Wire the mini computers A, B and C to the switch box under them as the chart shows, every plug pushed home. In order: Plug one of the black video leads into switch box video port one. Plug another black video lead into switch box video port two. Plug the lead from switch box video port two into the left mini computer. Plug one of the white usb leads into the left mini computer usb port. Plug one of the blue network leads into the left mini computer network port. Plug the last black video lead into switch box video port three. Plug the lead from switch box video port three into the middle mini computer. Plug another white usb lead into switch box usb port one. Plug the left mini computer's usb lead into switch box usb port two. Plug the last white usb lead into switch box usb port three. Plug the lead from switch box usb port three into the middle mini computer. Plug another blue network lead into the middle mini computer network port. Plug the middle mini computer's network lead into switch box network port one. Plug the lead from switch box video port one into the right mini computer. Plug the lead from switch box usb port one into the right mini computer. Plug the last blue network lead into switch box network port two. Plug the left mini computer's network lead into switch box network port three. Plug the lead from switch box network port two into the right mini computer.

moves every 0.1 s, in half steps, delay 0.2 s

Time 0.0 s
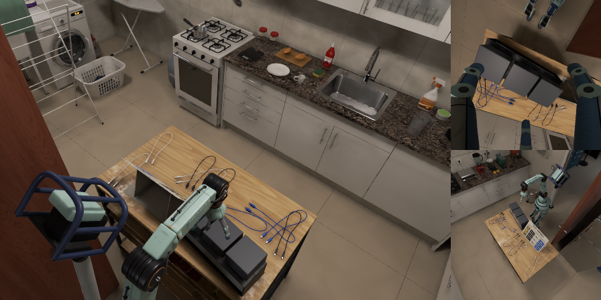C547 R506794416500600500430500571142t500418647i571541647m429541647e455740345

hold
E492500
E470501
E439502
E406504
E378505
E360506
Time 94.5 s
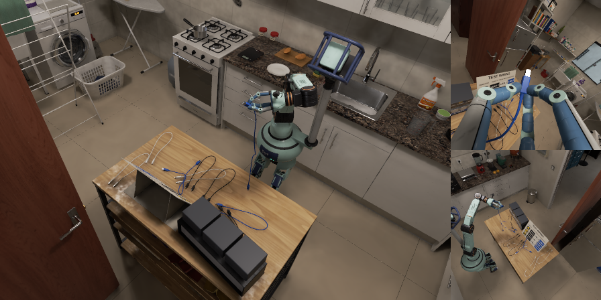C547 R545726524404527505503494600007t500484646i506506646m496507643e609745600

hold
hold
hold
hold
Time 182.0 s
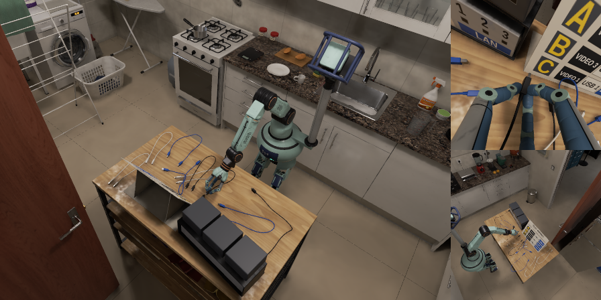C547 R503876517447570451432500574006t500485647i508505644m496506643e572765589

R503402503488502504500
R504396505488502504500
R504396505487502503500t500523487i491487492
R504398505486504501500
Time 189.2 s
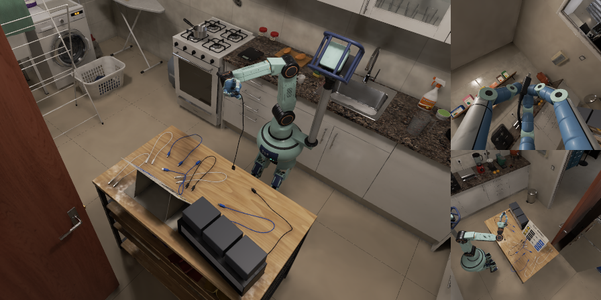C547 R528727545512467406478591466006t500485647i508505645m497507643e603738629

hold
hold
hold
hold
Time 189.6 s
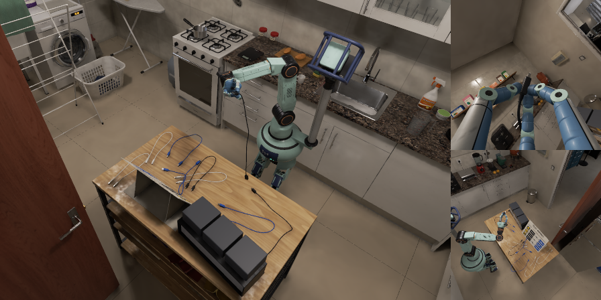C547 R528727545512467406478591466006t500485647i508505645m497507643e603738629

hold
hold
hold
hold
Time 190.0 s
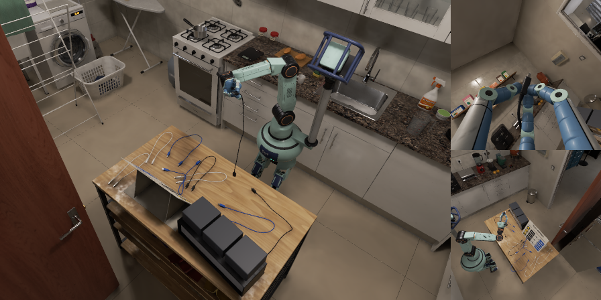C547 R528727545512467406478591466006t500485647i508505645m497507643e603738629

hold
hold
hold
hold
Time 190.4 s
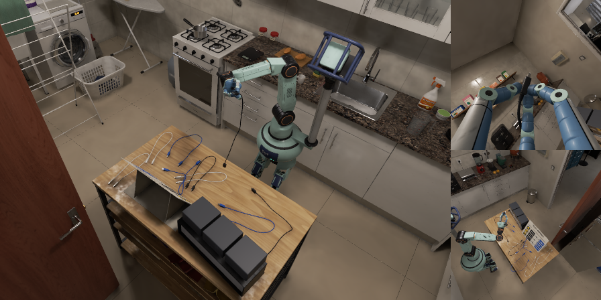C547 R528727545512467406478591466006t500485647i508505645m497507643e603738629

hold
hold
hold
hold
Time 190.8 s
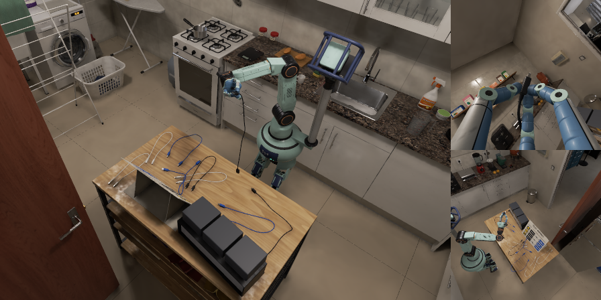C547 R528727545512467406478591466006t500485647i508505645m497507643e603738629

hold
hold
hold
hold
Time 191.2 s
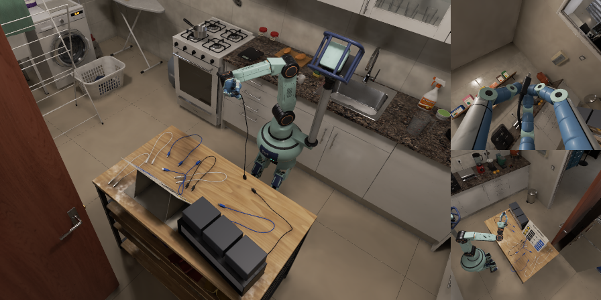C547 R528727545512467406478591466006t500485647i508505645m497507643e603738629

hold
hold
R502500499505496496500
R502502496511494494500
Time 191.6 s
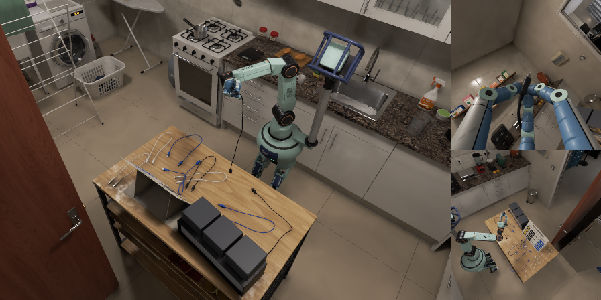C547 R528727545512467406478591466006t500485647i508505645m497507643e603738629

R502504496512492493500
R502506496512490493500
R502510496514490491500
R503518495516488492500
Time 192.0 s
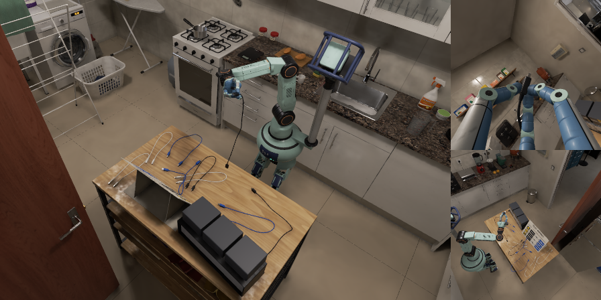C547 R528728544515473405484594471006t500485647i508505645m497507643e602738629

R505528493518486490500
R505536491521484488500
R507544489524484488500
R510550487524482488500
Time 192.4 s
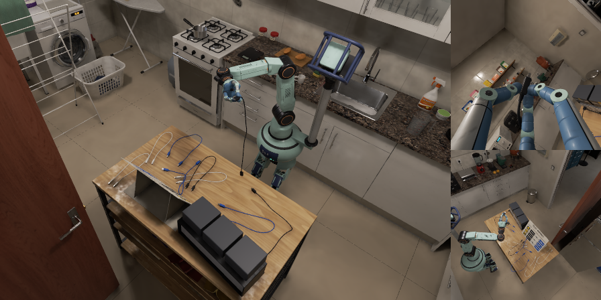C547 R529733542523484404493598482006t500485647i508505645m497507643e599739628

R516552482520486489500t500520489i482489486m513488489
R527554476515488490500t500519490i483489488m512488490
R533562473515490493500t500521489i481488486m514487488
R531570472515490493500t500524487i478486483m517486485
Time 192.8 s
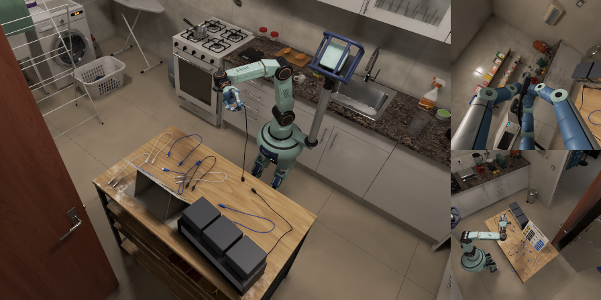C547 R533744539533496406503600497005t500485647i508505645m497507643e595740626

R531576472511492494500t500526485i476485480m519484483
R533580471509494495500
R541574464506496498500
R551568458
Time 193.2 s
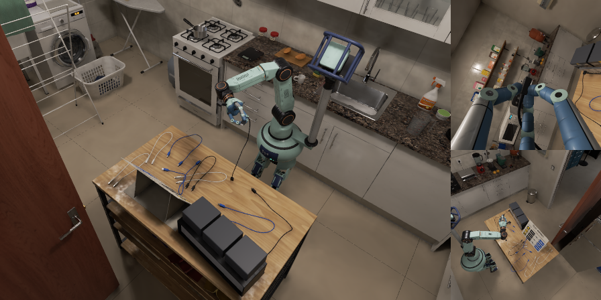C547 R540761533539502408508599506005t500486647i507506645m497507643e594741624

R556570454
R556568454
R554568456
R554568456
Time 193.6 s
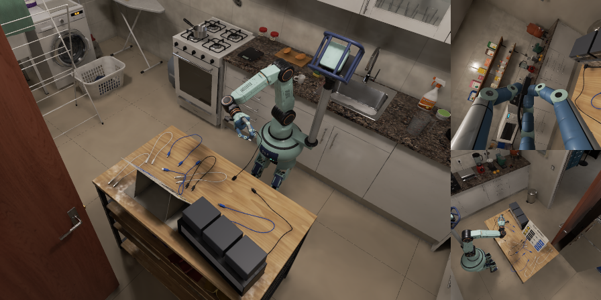C547 R552776524540504409509599508005t500486647i507506645m497507643e595741623

R554566456
R556568454500500500500
R554568456
R553570454
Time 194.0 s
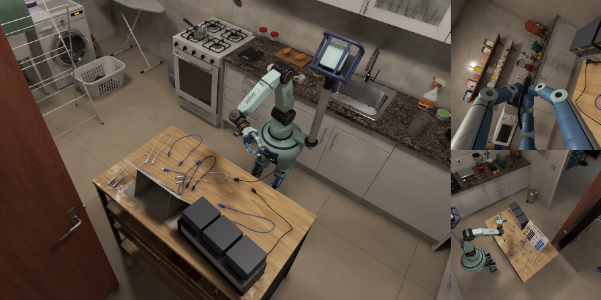C547 R564791514541504409508599508005t500486647i507506645m497507643e595741619

R553568454
R554568453
R554568453500502500500
R553568454500504500500
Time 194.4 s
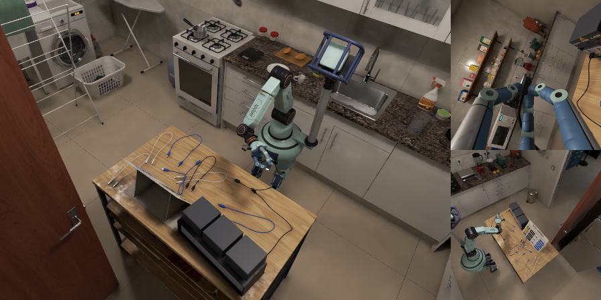C547 R576806504541504409508599508005t500486647i507506645m497507643e592744611

R553568454502504499500
R553570451500506500500
R549568450500506500500
R545568448500506500500
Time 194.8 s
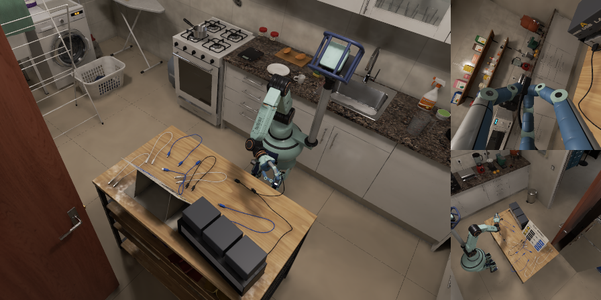C547 R588821493539504408509599508005t500486647i507506645m497507643e590749600

R538568446500508500500
R533570442500512500500
R522568441500512500500
R511566444500512500500
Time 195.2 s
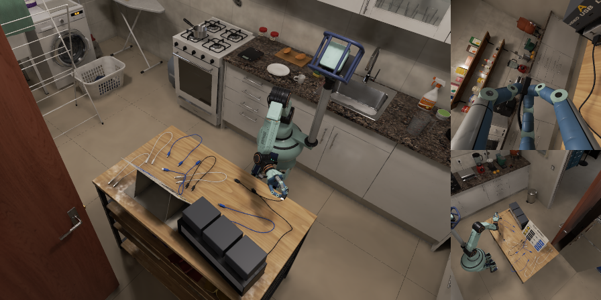C547 R597837482534504406509599508005t500486647i507506645m497507643e591758586

R501568445500514500500
R494568445499514498500
R486566445499514498500
R476568442500514500500
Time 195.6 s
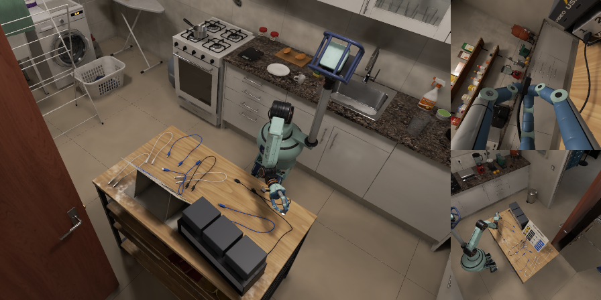C547 R599852469525504403510599507005t500486647i507506645m497507643e592770572

R466564443500514500500
R456564443500512500500
R449560446500510500500
R443558449502510499500
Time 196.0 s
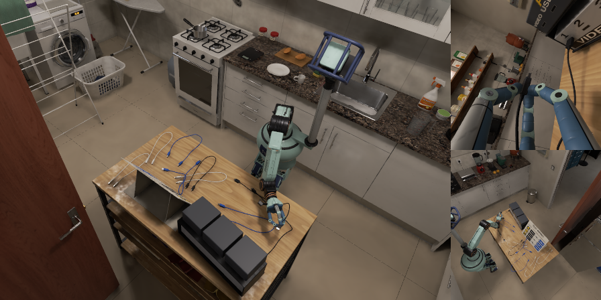C547 R594866456516504401510599506005t500486647i507506645m497507643e592786561

R441552453502510499500
R443542456500508500500
R455534464500506500500
R463530471
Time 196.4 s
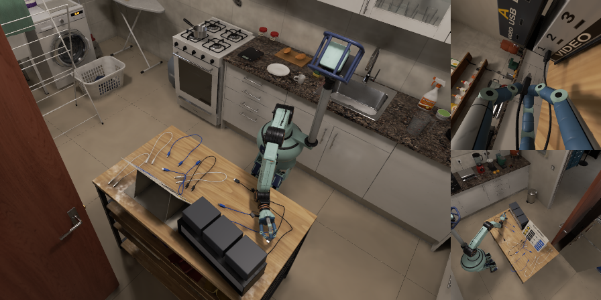C547 R582879445510504401511599506005t500486647i507506645m497507643e588801555

R466528474500504500500
R468524477
R471516477
R474510480
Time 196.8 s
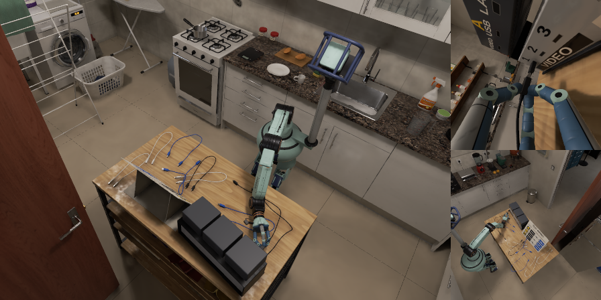C547 R575885439507504400511599505005t500486647i507506645m497507643e585813553

R484504490t500520489i482488486m513487489
R495500497t500519490i483489488m512488490
hold
Rt500519490
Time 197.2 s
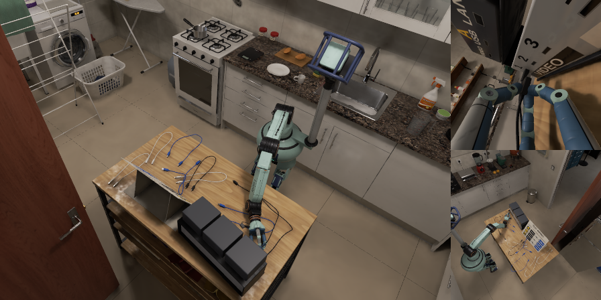C547 R570888435507504400511599505005t500486647i507506645m497507643e583819553

R499502498
R490504488500496500500
R481508480500492500500
R482506481
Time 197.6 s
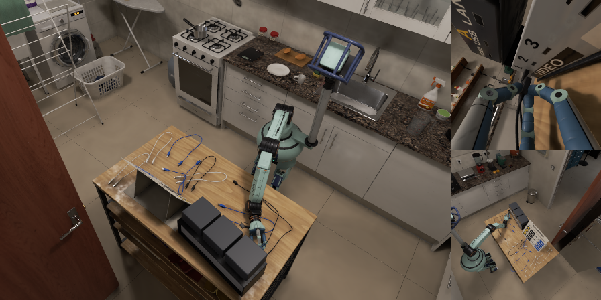C547 R569888435507504400511599505006t500485647i508506645m497507643e583819553

R487502487500498500500t500520489i482488486m513487489
R491498492t500519490i483489488m512488490
R493500495
R493502495
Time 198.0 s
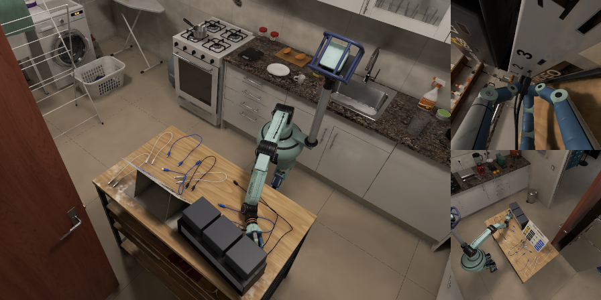C547 R566888431511504401511599505006t500485647i508506645m497507643e581826553

R493500495
R493500495t500521488i481487485m515486487
R493500495500500500500t500523487i478486483m517485485
Rt500525485i476484480m520484482
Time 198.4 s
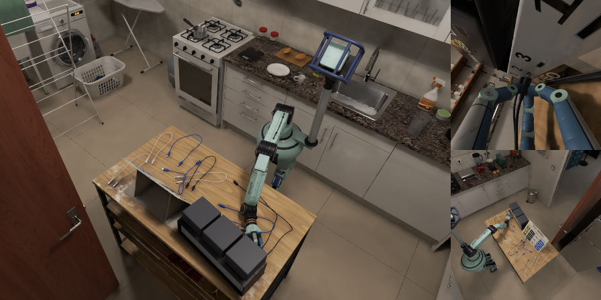C547 R566889430511504401511599505006t500486647i507506645m496507643e581827553

hold
hold
R500500500
R503500503
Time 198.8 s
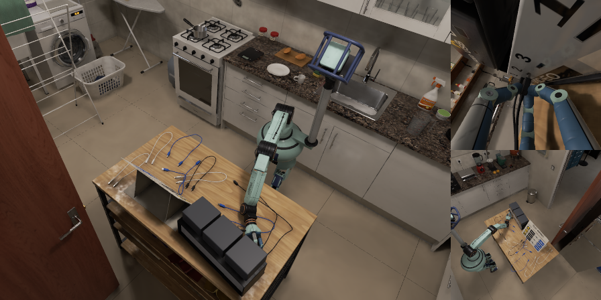C547 R565889430511504401510599505005t500486647i507506644m497507643e580827553

R504500505500504500500t500525485
R503498503500506500500t500520489i482488486m513487489
Rt500518490i483489488m511488491
R499500498500502500500
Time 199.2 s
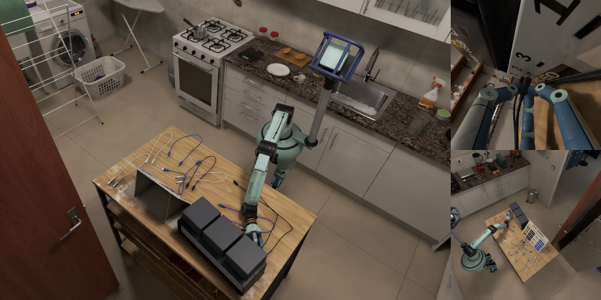C547 R566889431509504401511599505005t500486647i507506645m497507643e581826553

R495500497t500519490
R493500495
R493500495
R494500492t500521488i481487485m515486487
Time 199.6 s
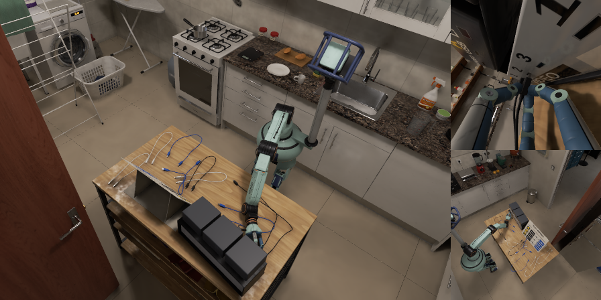C547 R565888431508504400511599505006t500486647i507506645m497507643e581826553

Rt500523487i478485483m517485485
Rt500525485i476484480m519483483
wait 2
R497498497
R501498502
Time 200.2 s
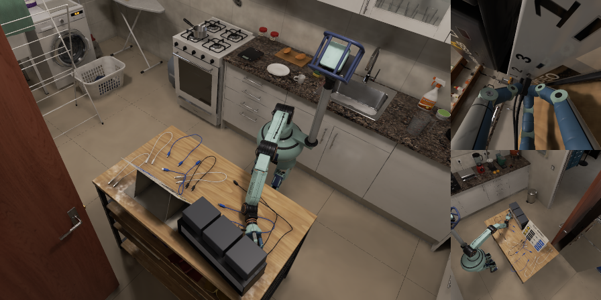C547 R565888431508504400511599505005t500486646i507506644m497507643e581826553

R504500502500496497500
R504502502500492497500
R503502500500494497500t500520489i482487486m513487489
R499500498t500518490i484488488m512488490
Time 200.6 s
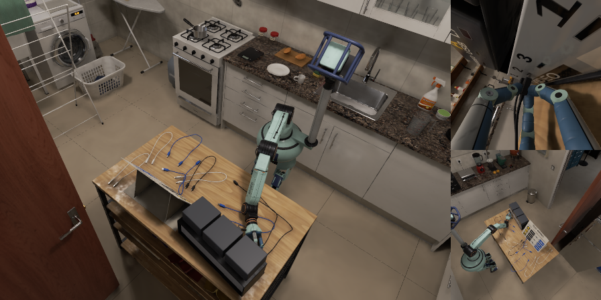C547 R565888431508504400511599505005t500486647i507506645m497507643e581826553

R496500495
R495500497
R493500495
R494500492t500521488i481487485m514486488
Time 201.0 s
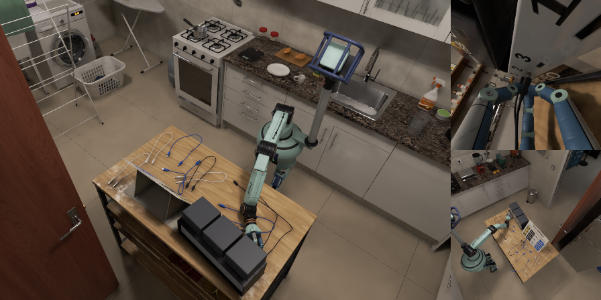C547 R565888430512504401512599505005t500486647i507506645m497507643e580827553

Rt500523487i478486483m517485486
R495500494t500525485i476484480m519483483
hold
hold
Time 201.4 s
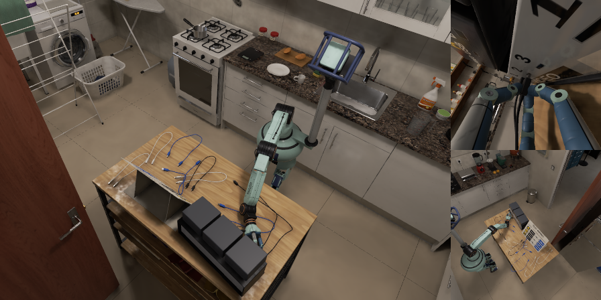C547 R565888430512504401512599505005t500486647i507506644m497507643e580828553

R499500498
R501500502
R504500502500506500500
R504500505501510502500
Rt500520489i482488486m513487489
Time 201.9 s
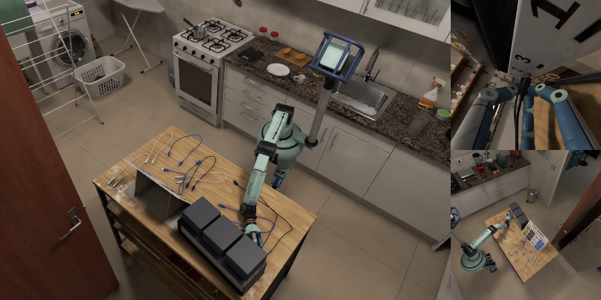C547 R565888431512504401512599505005t500486647i507506645m497507643e580827553

R500500500500502500500t500519490i484489488m511488490
R496500495
R495500494
R493500495t500519490
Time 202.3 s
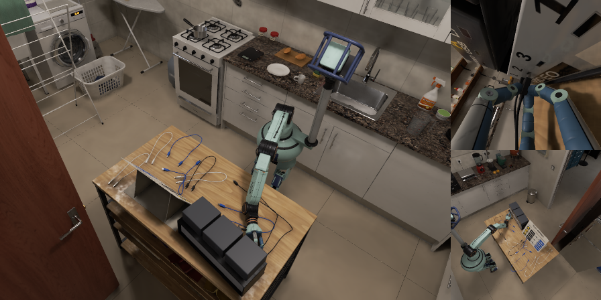C547 R566888431507504400512599505005t500486647i507506645m497507643e581825553

R492500494t500521488i481487485m515486488
R494500492500502500500t500523487i479485483m517485486
Rt500525485i477484480m520483483
R495500494
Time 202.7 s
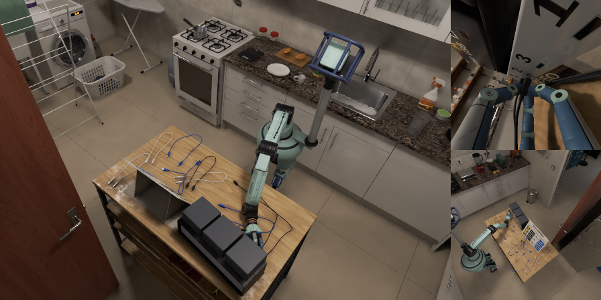C547 R565888431508504400512599505005t500486647i507506644m496507643e581826553

hold
hold
R499500498
R501500502500498500500
R504502502500490497500
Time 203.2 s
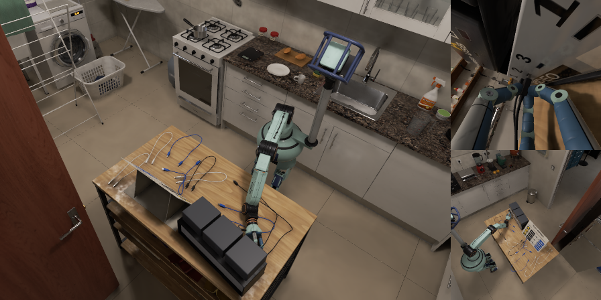C547 R565888431507504400512599505005t500486646i507506644m496507643e582826553

R504502502500484497500t500523487i479486483m516485486
R500502500500488497500t500518490i484489488m511488490
hold
R497498497
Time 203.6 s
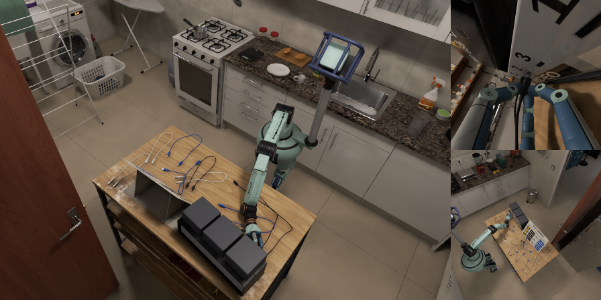C547 R566889431513504401512599506005t500486647i507506644m497507643e580827553

R496498495
R495500494
R492502494t500521489i481487486m515486488
R492502494t500523486i479485483m518485485
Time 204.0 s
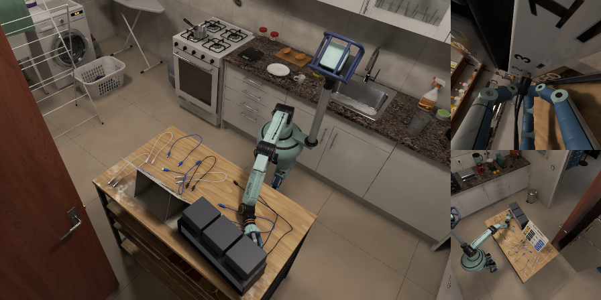C547 R566888430515504401513599506006t500486647i507507644m496508643e579828553

Rt500525485i477484481m520483483
hold
hold
R497500500
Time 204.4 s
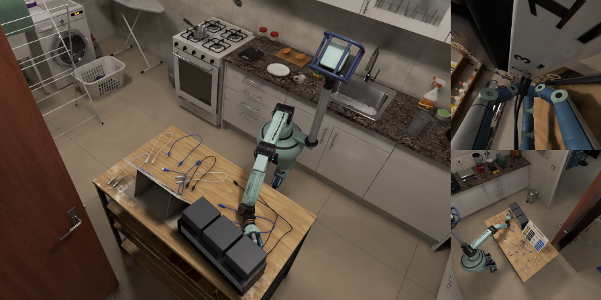C547 R565888430516504401513599506005t500486646i506507644m496508643e579829553

R501500502
R501500502501502502500i477484480
R501500502500504503500
Rt500523487i479485483m517485486
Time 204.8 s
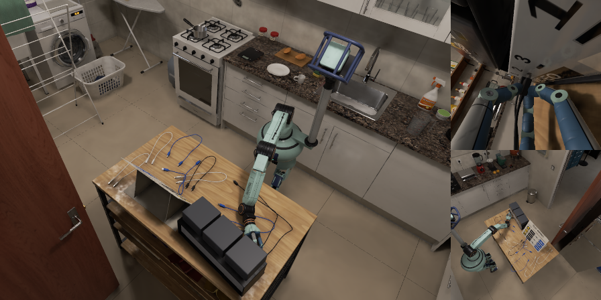C547 R565888430515504401513599506005t500486646i507507644m496507643e579828553

R500500497t500518490i484488488m512488490
R496500495
R495500497
R493500495t500520489i483488487m513487489
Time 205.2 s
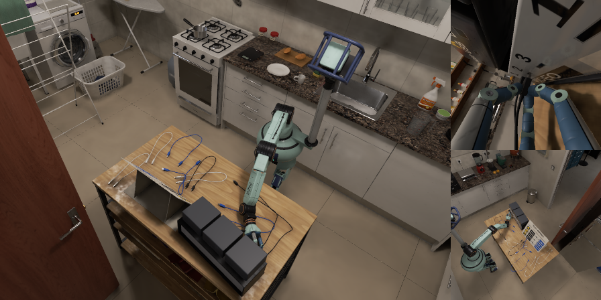C547 R565888430513504401512599506005t500486647i507506644m497507643e580828553

R492500494t500522487i480486484m516485486
R492500494t500524486i478485482m519484484
R494502492t500525485i477484480m520483483
hold
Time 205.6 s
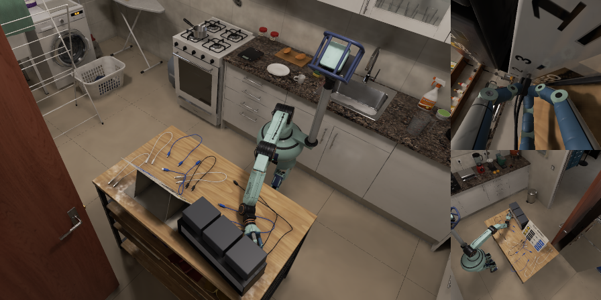C547 R565888430514504401512599505005t500486646i507506644m496508643e580829553

hold
R497500497
R501500502
R504502502500498497500
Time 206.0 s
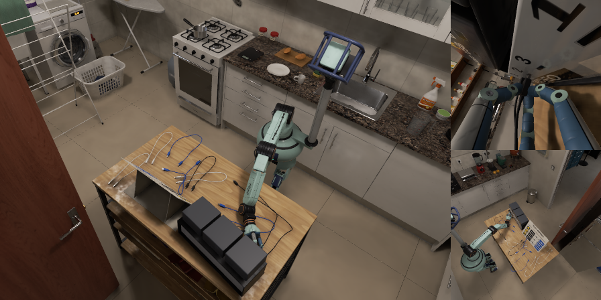C547 R565888430514504401512599505005t500486646i506506644m496508643e580829553

R506502501501494494500
Rt500520489i482488487m513487489
R499500498t500518490i484488488m512488490
R496500498
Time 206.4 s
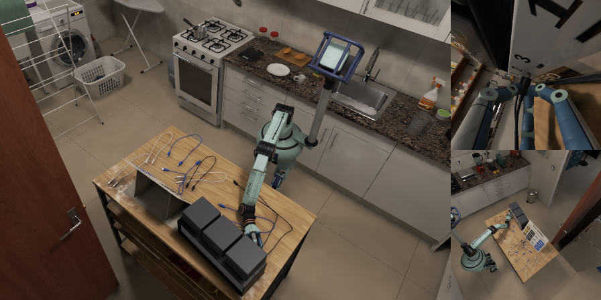C547 R566888430516504401514599506005t500486647i507506644m497507643e579828553

R495500497
R492500494t500520489i482488487m513487489
R491500492t500522487i480486484m516485486
Rt500524486i478485482m519484484
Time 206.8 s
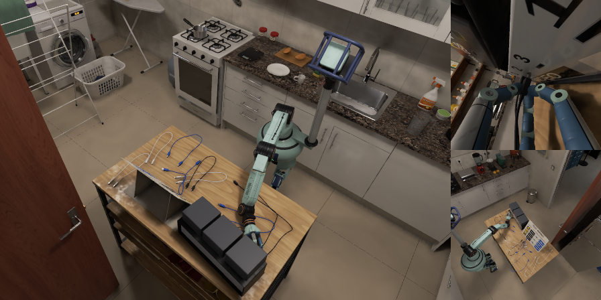C547 R566888430517504401514599506005t500486647i507506644m496507643e579829553

Rt500525485i477484480m520483482
hold
hold
R496500498
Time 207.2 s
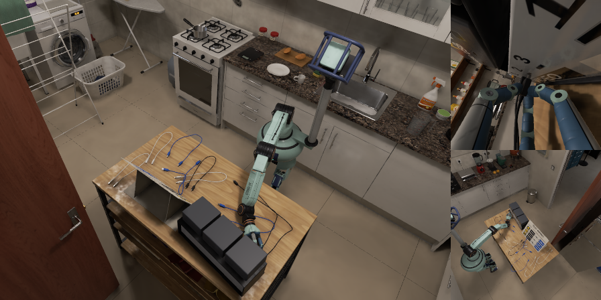C547 R566888430517504401514599506005t500486646i506506644m496507643e579830553

R498500501
R501500502500510503500
R501500504499518508500
R500500503499514506500
